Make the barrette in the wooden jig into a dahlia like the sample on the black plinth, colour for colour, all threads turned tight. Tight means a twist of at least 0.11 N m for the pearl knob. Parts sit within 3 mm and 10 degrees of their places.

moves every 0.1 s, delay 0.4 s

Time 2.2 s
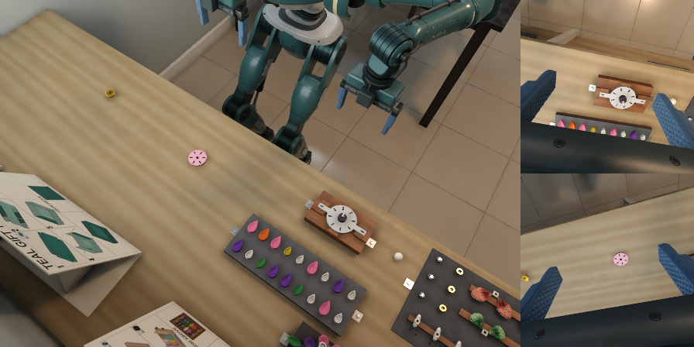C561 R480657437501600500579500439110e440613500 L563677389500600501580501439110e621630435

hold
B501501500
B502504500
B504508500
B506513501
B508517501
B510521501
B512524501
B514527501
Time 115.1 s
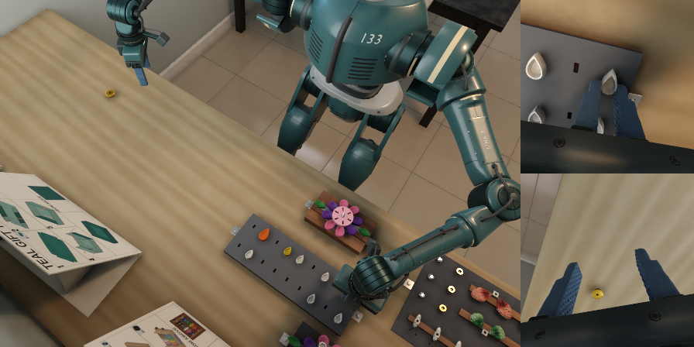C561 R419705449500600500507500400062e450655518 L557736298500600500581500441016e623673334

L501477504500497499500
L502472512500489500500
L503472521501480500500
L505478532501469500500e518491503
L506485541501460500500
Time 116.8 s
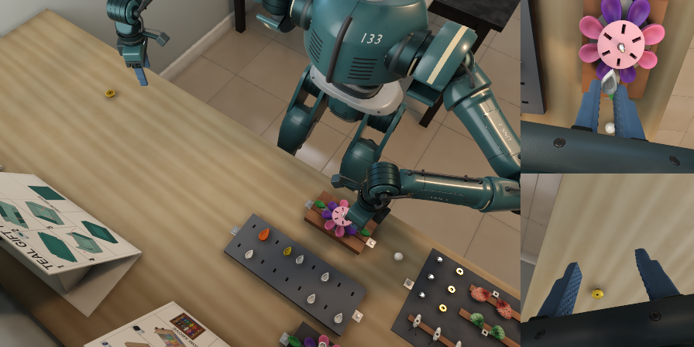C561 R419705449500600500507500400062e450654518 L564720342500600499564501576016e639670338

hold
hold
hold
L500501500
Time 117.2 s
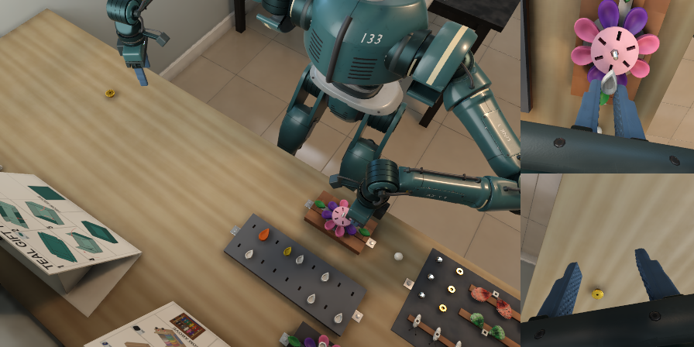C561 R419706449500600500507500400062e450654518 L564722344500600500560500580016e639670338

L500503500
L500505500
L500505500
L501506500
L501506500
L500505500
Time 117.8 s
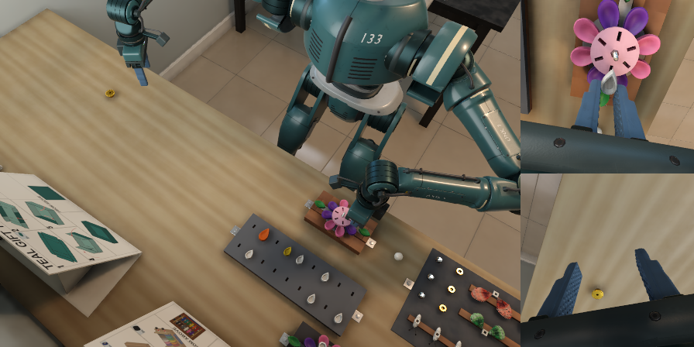C561 R419705449500600500507500400062e450654518 L564723344500600500560500580016e639670338

L500504500
L500504500
L500503500
L500503500
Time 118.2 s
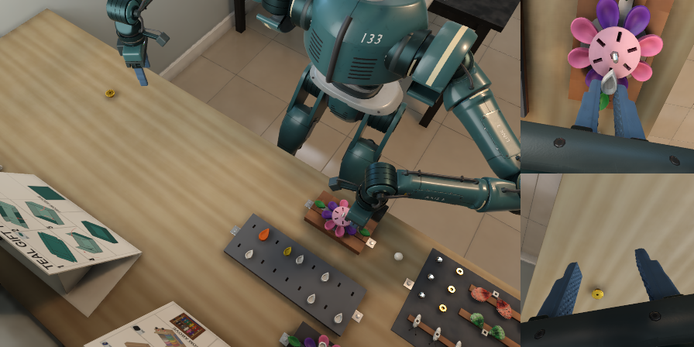C561 R419705449500600500507500400062e450654518 L564726344500600500560500580016e639671339

hold
L500501500
L500501500500500500510
L500501500500500500506
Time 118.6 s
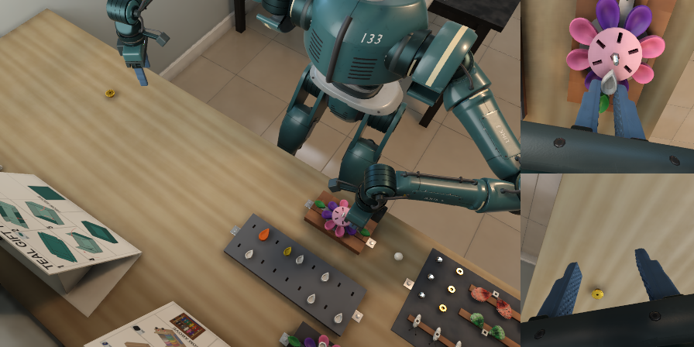C561 R419705449500600500507500400062e450654518 L564727344500600500560500580016e639672339

L500500500
hold
hold
hold
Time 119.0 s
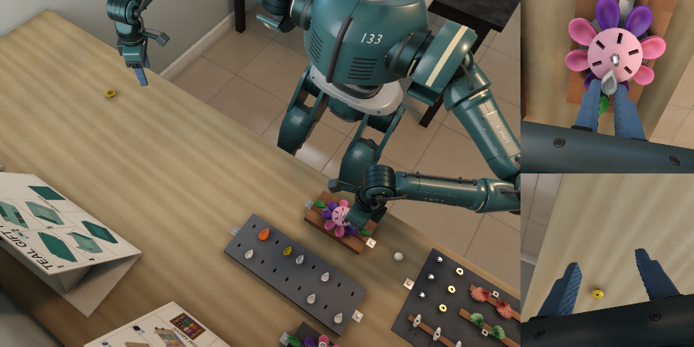C561 R419705449500600500507500400062e450654518 L564727344500600500560500580016e639672339

hold
hold
L500496500
L501493499
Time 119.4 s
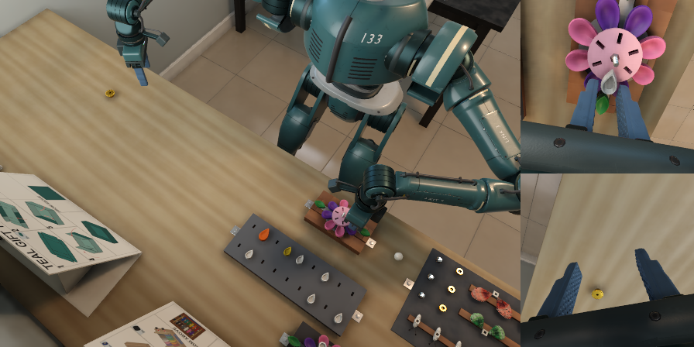C561 R419705449500600500507500400062e450654518 L564727344500600500560500580022e639672339

L501489498500501500500
L499487496500503500500
L494490490500508500500
L489495483500516500503
L482498473500525500500
L476500466500532500500
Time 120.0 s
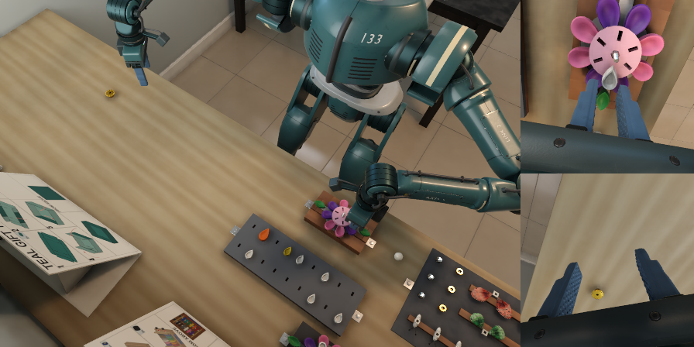C561 R419705449500600500507500400062e450654518 L564724343500600500561500579022e639671338

L472500460500537500500
L471500458500540500500e469497490
L471500457499541500500e467495491
L471500457499540500500e466497493
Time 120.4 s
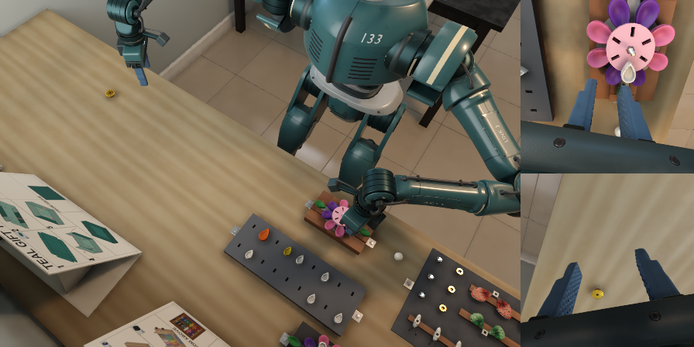C561 R419705449500600500507500400062e450654518 L560722336500600500576500565025e635671337

L471500457499540500500e462496494
L471501457499540500500
L474502461499536501500
L478505468499531500500
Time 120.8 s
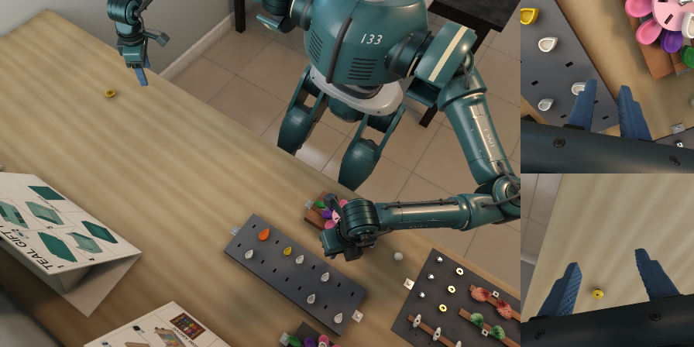C561 R419705449500600500507500400062e450655518 L547722317501600500600499508025e619670332

L485511477499522500500
L490515486499514500500
L496517493
L498516497
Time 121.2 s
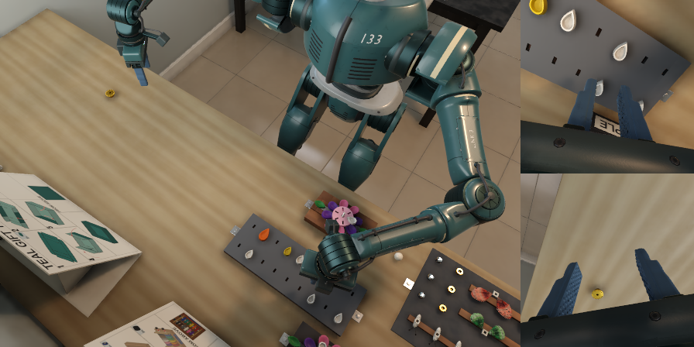C561 R419706449500600500507500400062e450655518 L537722303500600500592500461025e607669331

L500513499
L500508500
L500503500
hold
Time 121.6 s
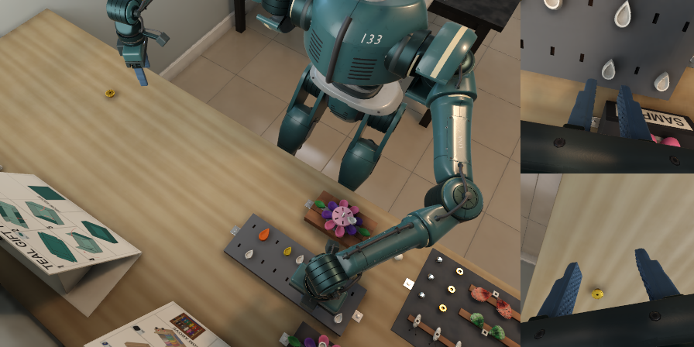C561 R419705449500600500507500400062e450655518 L532727296501600500581500441025e598670332

hold
L500502500
L501503500
L501506501
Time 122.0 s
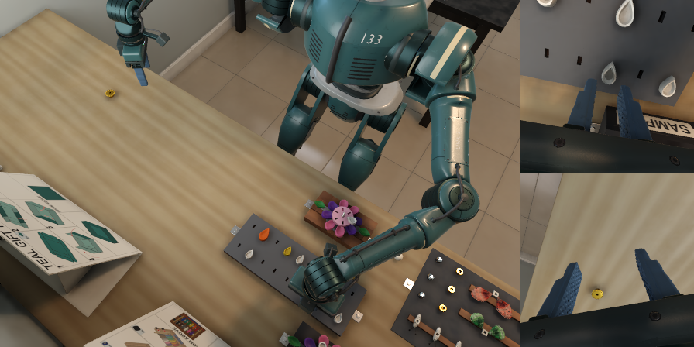C561 R419705449500600500507500400062e450655518 L532731296500600500581499441025e598672332

L500508501
L500510501
L500510500
L500507500
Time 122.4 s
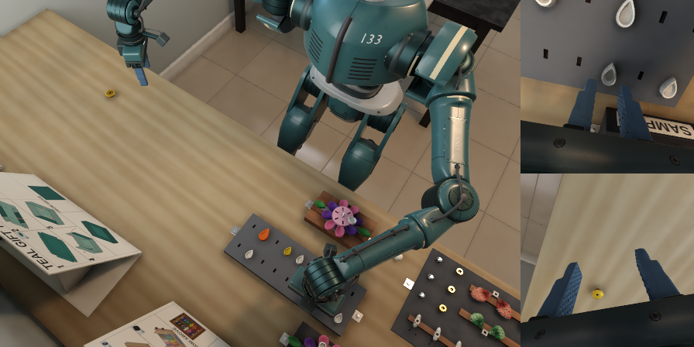C561 R419705449500600500507500400062e450655518 L532732296500600500581499441025e598672332

L500504500
L500502500
hold
hold
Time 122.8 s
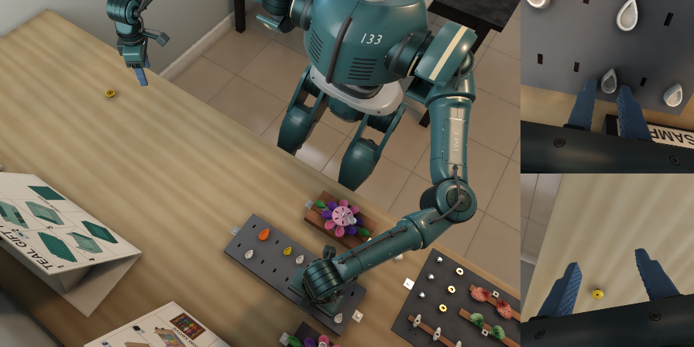C561 R419705449500600500507500400062e450655518 L532736296501600500581499441025e598674333

L500500500500501500487
hold
hold
hold
hold
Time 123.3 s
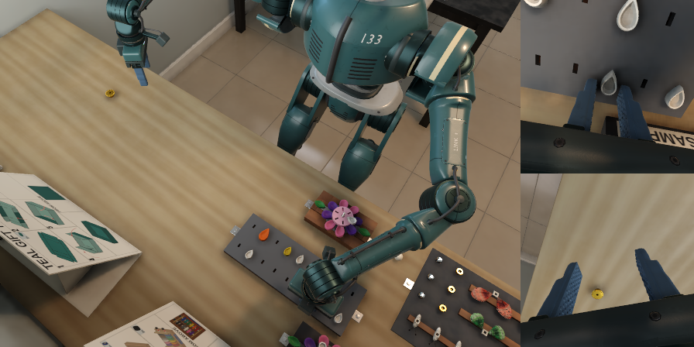C561 R419705449500600500507500400062e450655518 L532737296500600500581499441025e598674333

hold
L500497500
L500493500
L500484501
L501478502e505488497
L502473508500502500500e510485496
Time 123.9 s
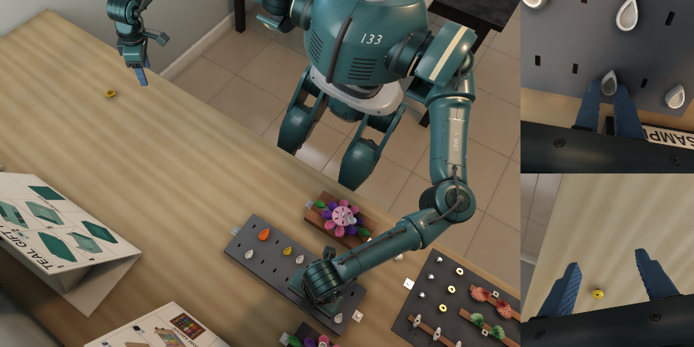C561 R419705449500600500507500400062e450655518 L532737296501600500580499441016e598674333

L505474516501505500500
L509477527501508500500
L512481535500511500500
L514489542500513500500
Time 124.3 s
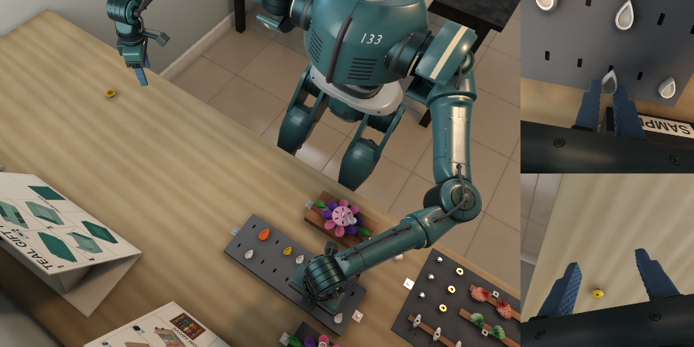C561 R419705449500600500507500400062e450655518 L532730297500600499580499441016e599672332

L515496545501514500500
L516500547501514499500
L516501547501514499500
L516501547501514500500
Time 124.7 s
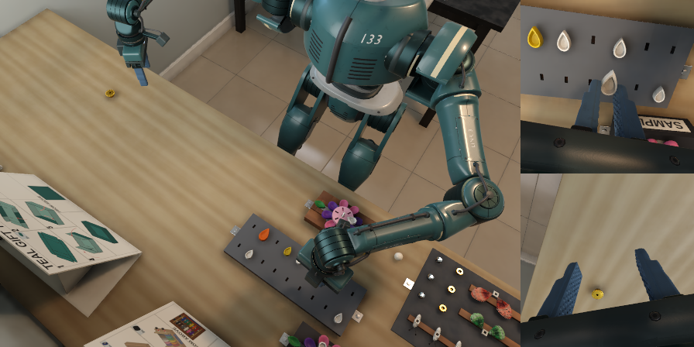C561 R419705449500600500507500400062e450655518 L537720311500600499570499429016e610668331

L515501545501513500500e516498502
L514501541501512500500
L511501534501510500500
L508502524501507500500
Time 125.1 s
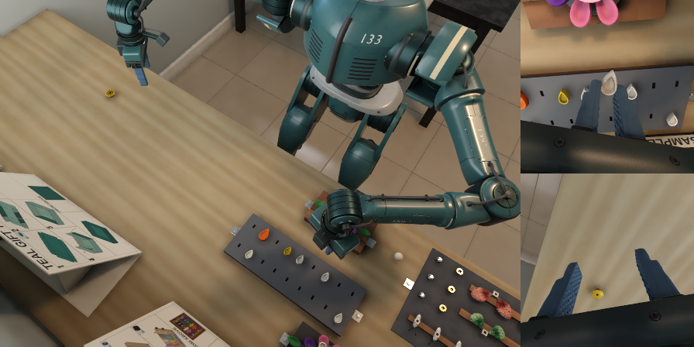C561 R419705449500600500507500400062e450655518 L543720327500600499557499418016e617669332

L504504514500504499500
L502505506
L500505502500501500500
L500503500
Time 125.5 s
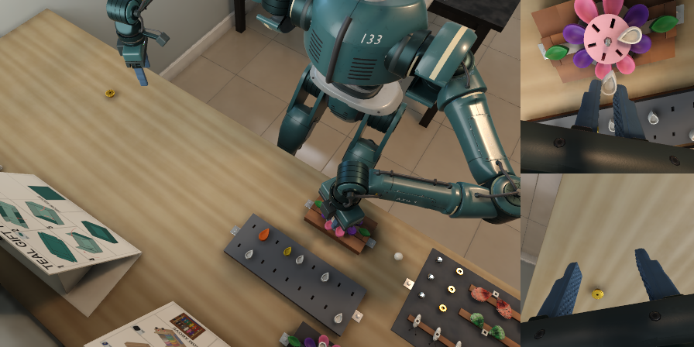C561 R419706449500600500507500400062e450655518 L548720343500600500543500410016e623669333

hold
hold
hold
hold
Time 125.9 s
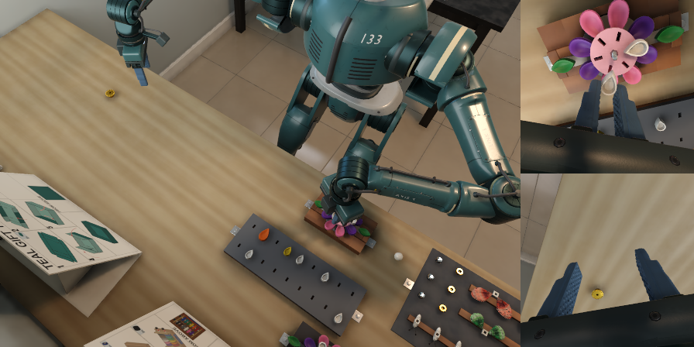C561 R419705449500600500507500400062e450655518 L549722345500600499540500409016e623670333

L500501500
L500503500
L500505500
L499506500
L499506500
L499505500
L500505500
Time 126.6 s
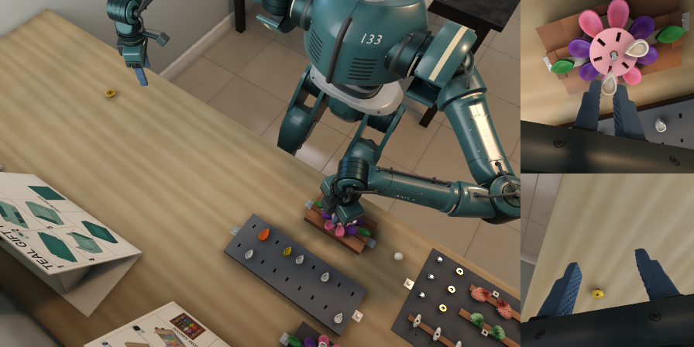C561 R419705449500600500507500400062e450655518 L549723345500600499541500409016e624670333

L500504500
L500504499
L500503499
L500503500
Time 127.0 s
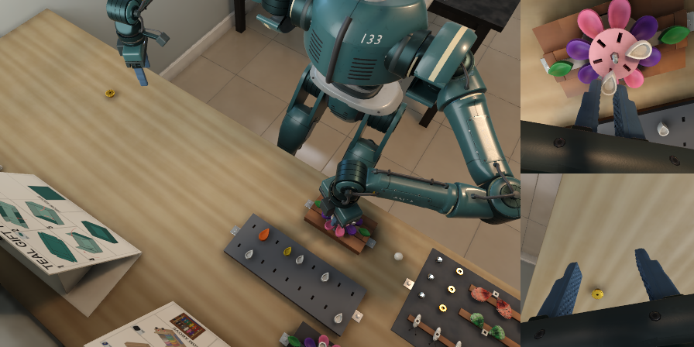C561 R419705449500600500507500400062e450655518 L549725345500600499540500409016e623671333

L500502500
L500502500
L500501500500500500510
L500500500500500500506
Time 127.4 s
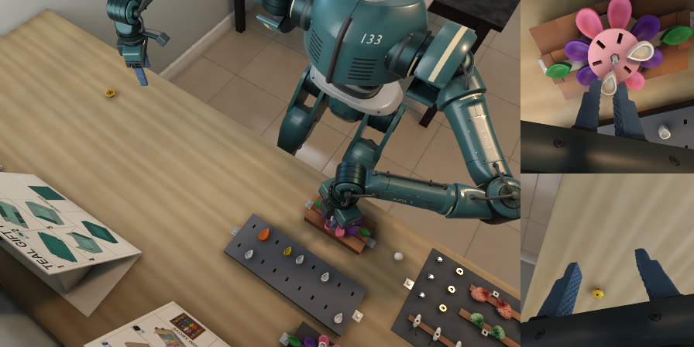C561 R419705449500600500507500400062e450655518 L549727345500600499541500409016e623672333

L500500500
hold
hold
hold
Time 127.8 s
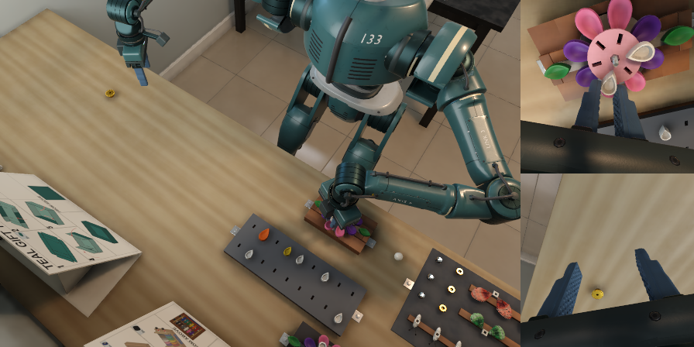C561 R419705449500600500507500400062e450655518 L549728345500600499541499409021e623672333

L500496500
L499492500
L497488498500499500500
L495487496500498500500
L491490490500494500500
L486495483500490500503
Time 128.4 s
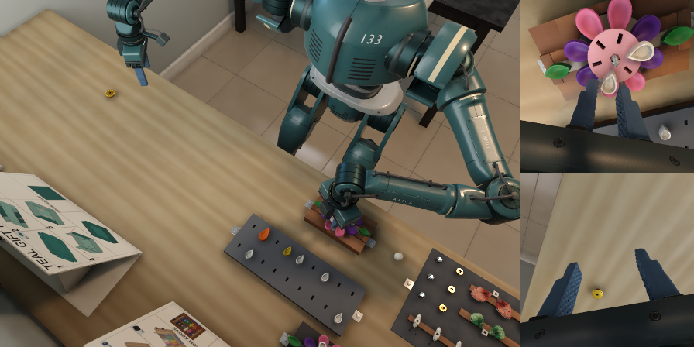C561 R419705449500600500507500400062e450655518 L549726345500600499541500409022e623671333

L480499476500486500500
L476500472500484500500
L474500470500483500500
L474500470500482500500
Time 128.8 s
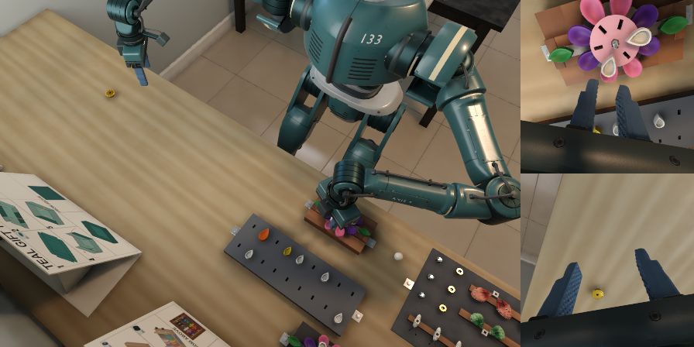C561 R419705449500600500507500400062e450655518 L545722341500600500548500412025e620670332

L475502471500483500500
L477505473499484501500e477498500
L482510479499488501500
L488514485499492500500
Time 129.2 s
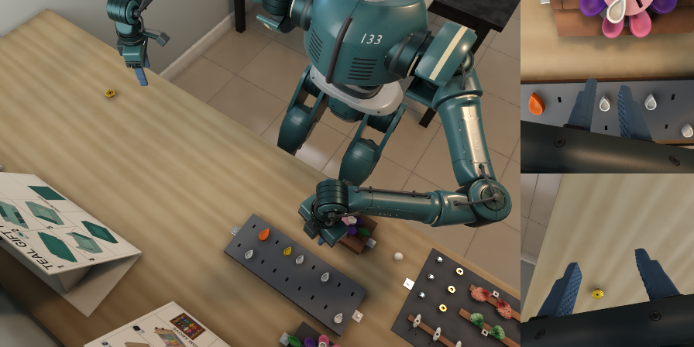C561 R419705449500600500507500400062e450655518 L535722329501600500568500426025e610671331

L494517493500496500500
L498516497
L500513500
L500508500
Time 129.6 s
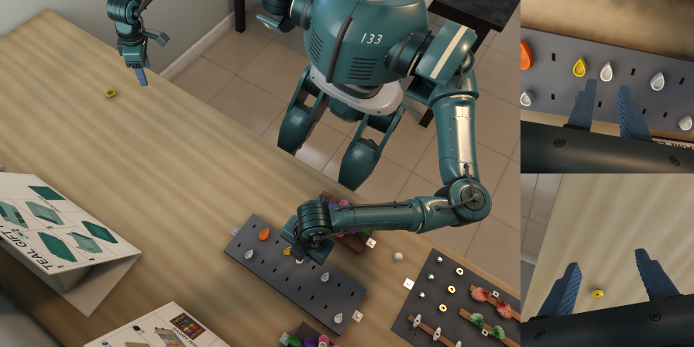C561 R419706449500600500507500400062e450654518 L527726320501600500580499440025e602671332

hold
hold
hold
L500502500
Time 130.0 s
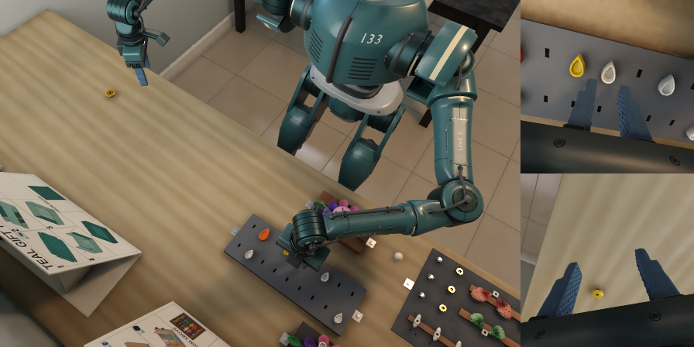C561 R419705449500600500507500400062e450655518 L526731320500600500580500441025e601674332

L500503500
L500506501
L500508501
L500510500
L500509500
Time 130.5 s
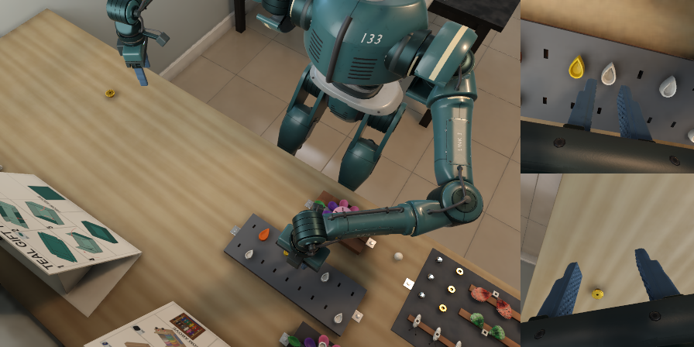C561 R419705449500600500507500400062e450655518 L526732320500600500580500441025e601674333

L500507500
L500504500
L500502500
hold
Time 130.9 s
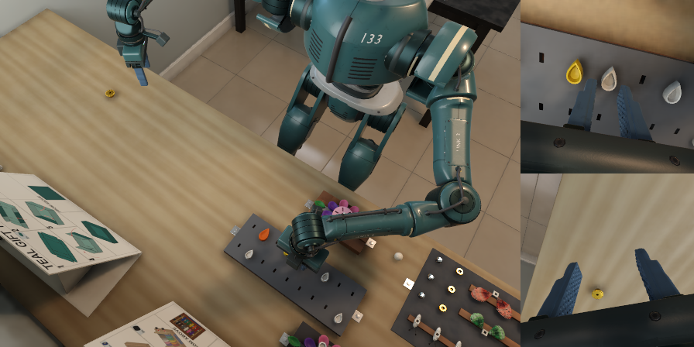C561 R419705449500600500507500400062e450655518 L526735320500600500580500441025e601675333

L500500501500500500487
hold
L500500500
hold
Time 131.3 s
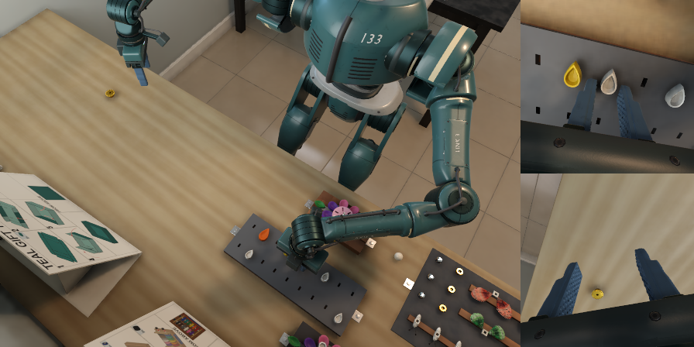C561 R419705449500600500507500400062e450655518 L526737320500600500580500441025e601676333

hold
hold
L500497500
L500493500
L500484500
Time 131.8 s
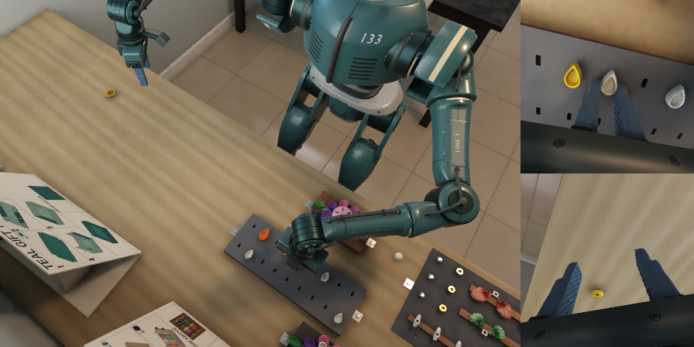C561 R419705449500600500507500400062e450655518 L526737320500600500580500441016e601676333

L502477502500503500500
L505473508500510500500
L510473515500520500500
L516477524500531500500e518487496
L521482530500540500500
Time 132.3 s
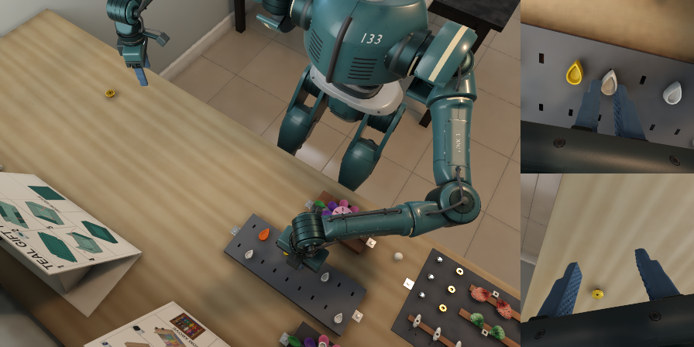C561 R419706449500600500507500400062e450655518 L526732320500600500580500440016e601674333

L524490535500546499500
L525496536500548499500
L526500537500548499500
L525501536501548499500
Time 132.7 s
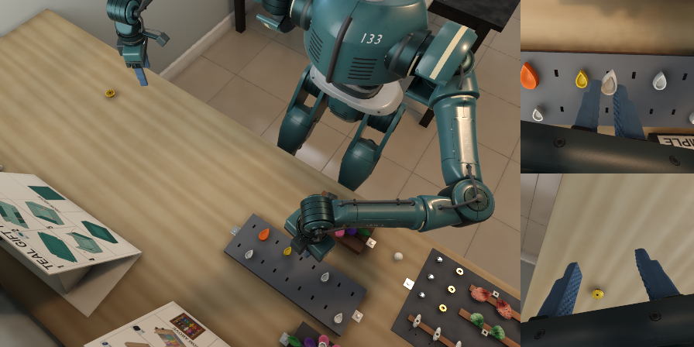C561 R419706449500600500507500400062e450655518 L530723326500600499562500421016e606670331

L523501534501545499500e516497502
L520501530500539499500e514495501
L514502521500528500500
L508504513500517500500
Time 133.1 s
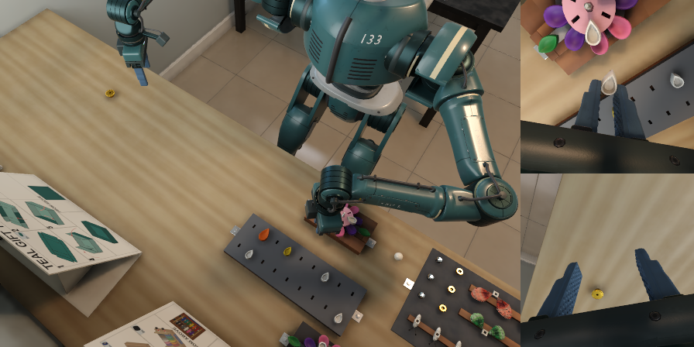C561 R419705449500600500507500400062e450655518 L540720340500600499500499400016e616669331

L504505506501507500500
L501505502
L500503500500500500500
hold
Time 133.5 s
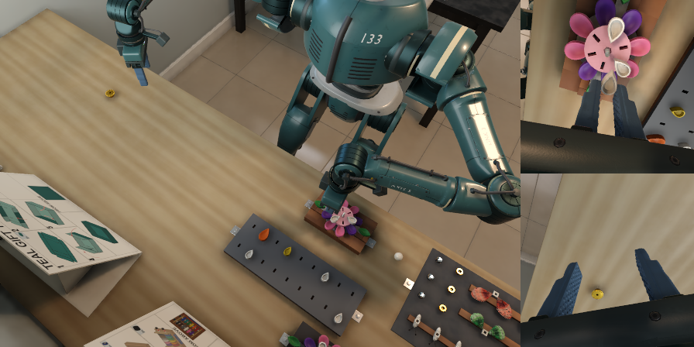C561 R419706449500600500507500400062e450655518 L549721353500600499444499417016e622668332

hold
hold
hold
L500501500
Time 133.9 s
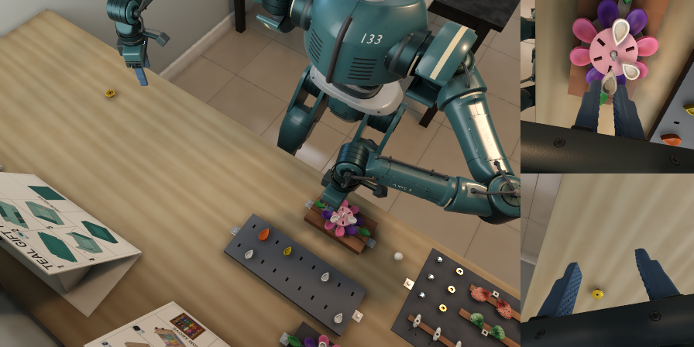C561 R419705449500600500507500400062e450655518 L550722354500600499441499419016e622669332

L500503500
L500505500
L500506500
L500506500
L500505500
L500505500
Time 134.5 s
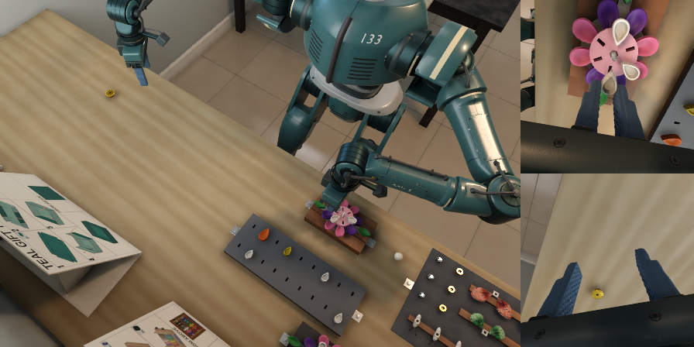C561 R419705449500600500507500400062e450655518 L550723354500600499441499419016e622669332

L500504500
L499504500
L499503500
L500503501
